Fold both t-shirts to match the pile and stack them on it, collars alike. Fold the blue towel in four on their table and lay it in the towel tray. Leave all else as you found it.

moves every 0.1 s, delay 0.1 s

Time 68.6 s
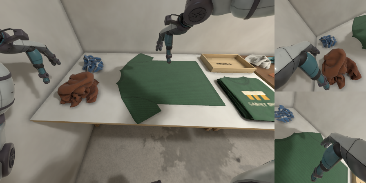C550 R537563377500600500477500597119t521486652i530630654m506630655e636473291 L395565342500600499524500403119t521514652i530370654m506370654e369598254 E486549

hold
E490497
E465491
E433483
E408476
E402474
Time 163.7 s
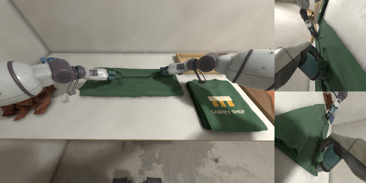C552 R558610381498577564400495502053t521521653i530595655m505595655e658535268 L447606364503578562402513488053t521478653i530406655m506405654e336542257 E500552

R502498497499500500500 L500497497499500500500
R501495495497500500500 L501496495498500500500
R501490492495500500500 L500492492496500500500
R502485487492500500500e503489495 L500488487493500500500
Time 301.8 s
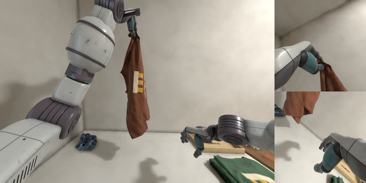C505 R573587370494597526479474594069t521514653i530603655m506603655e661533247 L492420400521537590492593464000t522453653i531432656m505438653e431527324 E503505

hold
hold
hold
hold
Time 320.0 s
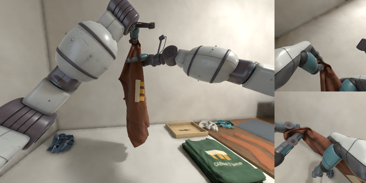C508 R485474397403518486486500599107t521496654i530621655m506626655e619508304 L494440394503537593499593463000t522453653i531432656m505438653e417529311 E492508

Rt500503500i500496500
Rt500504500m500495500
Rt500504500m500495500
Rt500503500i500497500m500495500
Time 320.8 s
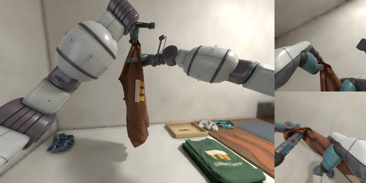C508 R485474397403518486486500599089t521504654i530613655m506613655e619508304 L494440394503537593499593463000t522453653i531432656m505438653e417529311 E492508

Rt500503500i500497500m500495500
Rt500503500i500497500m500495500
Rt500503500i500497500m500495500
Rt500503500i500497500m500495500
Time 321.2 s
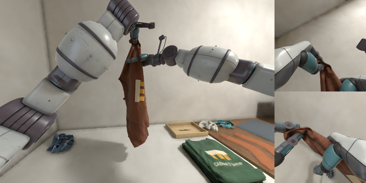C508 R485474397403518486486500599081t521507654i530609655m506607655e619508304 L494440394503537593499593463000t522453653i531432656m505438653e417529311 E492508

Rt500503500i500497500m500495500
Rt500503500i500497500m500495500
Rt500503500i500497500m500495500
Rt500504500i500496500m500495500
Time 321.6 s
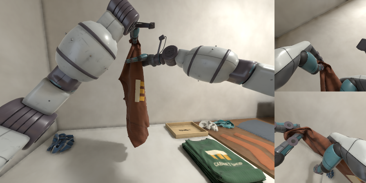C508 R485474397403518486486500599074t522510654i530606655m506602655e619508304 L494440394503537593499593463000t522453653i531432656m505438653e417529311 E492508

Rm500495500
Rt500504500i500496500m500495500
Rt500504500i500496500m500495500
Rt500504500i500496500m500495500
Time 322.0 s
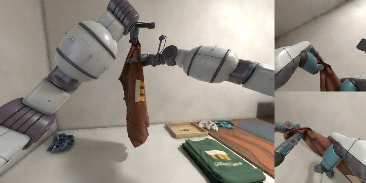C508 R485474397403518486486500599063t522515654i530601655m506595655e619508304 L494440394503537593499593463000t522453653i531432656m505438653e417529311 E492508

Rt500504500i500495500m500495500
Rt500504500i500495500m500495500
Rt500504500i500495500m500495500
Rt500505500i500494500m500495500
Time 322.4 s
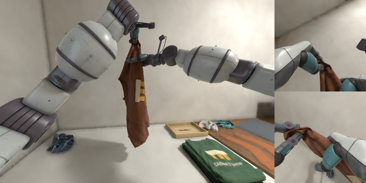C508 R485474397403518486486500599052t522520654i530595655m506588655e619508304 L494440394503537593499593463000t522453653i531432656m505438653e417529311 E492508

Rt500505500i500494500m500495500
Rt500505500i500494500m500495500
Rt500505500i500493500m500495500
Rt500505500i500493500m500495500
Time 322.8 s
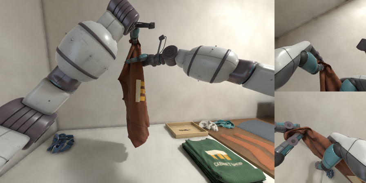C508 R485474397403518486486500599040t522525654i530588655m506582655e619508304 L494440394503537593499593463000t522453653i531432656m505438653e417529311 E492508

Rt500505500i500493500m500494500
Rt500505500i500493500m500494500
Rt500506500i500493500m500494500
Rt500506500i500493500m500494500
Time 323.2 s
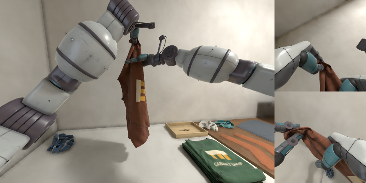C508 R485474397403518486486500599026t522531654i530579655m506575655e619508304 L494440394503537593499593463000t522453653i531432656m505438653e417529311 E492508

Rt500506500i500493500m500494500
Rt500506500i500493500m500494500
Rt499506499i500493499m500494499
Rt499506499i500493499m500494499
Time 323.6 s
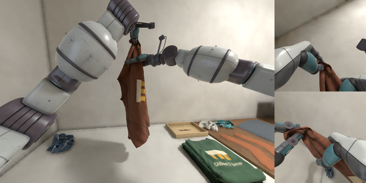C508 R485474397403518486486500599010t522539654i530570655m506568655e619508304 L494440394503537593499593463000t522453653i531432656m505438653e417529311 E492508

Rt500506500i500493500m500495500
Rm500495500
Rt500504500i500494499m500496500
Rt500506500
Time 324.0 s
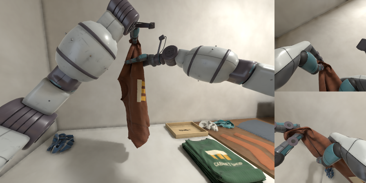C508 R485474397403518486486500599000t521543654i530565655m506562655e619508304 L494440394503537593499593463000t522453653i531432656m505438653e417529311 E492508

Rt500507500
Rt500503499
Rt501516494i499488495m500494497
Rt503529488i499479491m501490494
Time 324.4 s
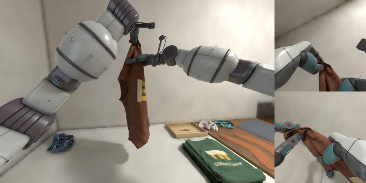C508 R485474397403518486486500599000t521544654i530563655m506561655e619508304 L494440394503537593499593463000t522453653i531432656m505438653e417529311 E492508

Rt505538483i498474488m501488493
hold
hold
hold
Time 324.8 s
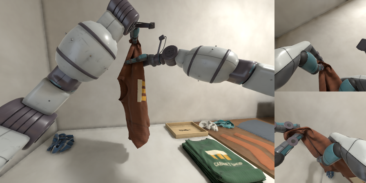C508 R485474397403518486486500599000t521546653i531561655m505559653e619508304 L494440394503537593499593463000t522453653i531432656m505438653e417529311 E492508

hold
hold
hold
hold
hold
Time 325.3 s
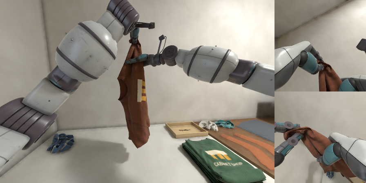C508 R485474397403518486486500599000t521546653i531561655m505559653e619508304 L494440394503537593499593463000t522453653i531432656m505438653e417529311 E492508

hold
hold
hold
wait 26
R500496500
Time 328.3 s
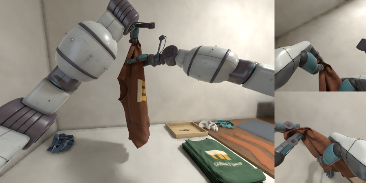C508 R485474397403518486486500599000t521546653i531561655m505559653e619508304 L494440394503537593499593463000t522453653i531432656m505438653e417529311 E492508

R501492500
R501489500
R501487499
R500485499
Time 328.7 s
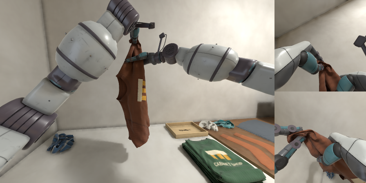C508 R486470397403518486486500599000t521546653i531561655m505559653e618507304 L494440394503537593499593463000t522453653i531432656m505438653e417529311 E492508

R500485500
R500488500
R501491500
R501495500
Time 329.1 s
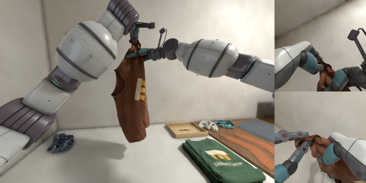C508 R486465397403518486486500599000t521546653i531561655m505559653e616505304 L494440394503537593499593463000t522453653i531432656m505438653e417529311 E492508

hold
R500499500
hold
hold
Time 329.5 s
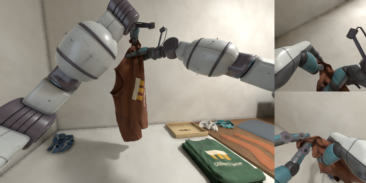C508 R486464398403518486486500599000t521546653i531561655m505559653e616505304 L494440394503537593499593463000t522453653i531432656m505438653e417529311 E492508

hold
hold
hold
hold
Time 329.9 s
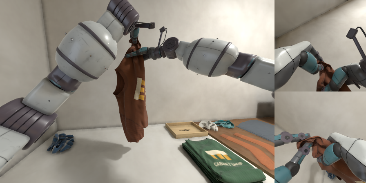C508 R486464398403518486486500599000t521546653i531561655m505559653e616505304 L494440394503537593499593463000t522453653i531432656m505438653e417529311 E492508

hold
hold
hold
L500499500t504465485
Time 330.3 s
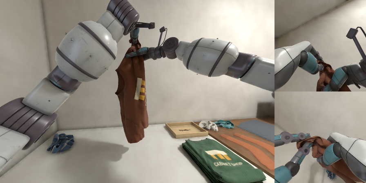C508 R486464398403518486486500599000t521546653i531561655m505559653e616505304 L494440394503537593499593463000t522453653i531432656m505438653e417529311 E492508

Lt502481492i498514494m501496499
L500498500t500513500i499485500m501477502
L500498500t500536501i498469500m501464502
L500497500t500540501i499467499m501468501
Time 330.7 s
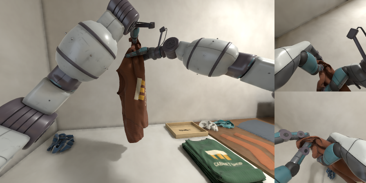C508 R486464398403518486486500599000t521546653i531561655m505559653e616505304 L494440394503537593499593463025t521464653i530419656m506418655e417529311 E492508

Lt500528500i499476498
L500498499t500509499i500489498m500489499
L500498499
hold
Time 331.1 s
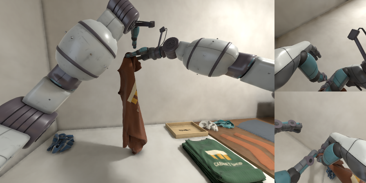C508 R486464398403518486486500599000t521546653i531561655m505559653e616505304 L494439394503537593499593463074t521490653i530395655m506396654e418528311 E492508

L500498500
hold
L500498500
L500498500
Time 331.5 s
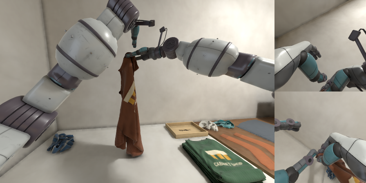C508 R486464398403518486486500599000t521546653i531561655m505559653e616505304 L494438394503537593499593463075t521490653i530395654m506395654e418528311 E492508

hold
L500498498
L499497496
L498495492
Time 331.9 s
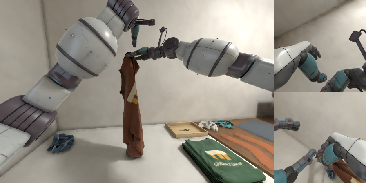C508 R486464398403518486486500599000t521546653i531561655m505559653e616505304 L494437393503537593499593463075t521490653i530395654m506395654e418527311 E492508

L497494488
L495491483
L493490480e492492496
L489489476e488489494
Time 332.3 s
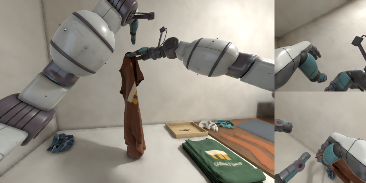C508 R486464398403518486486500599000t521546653i531561655m505559653e616505304 L492435388503537593499593463075t521490653i530395654m506395654e417526310 E492508

Re500498499 L484491474498500499500
L476496477495501495500
L471502481491502492500
L465509485489502491500
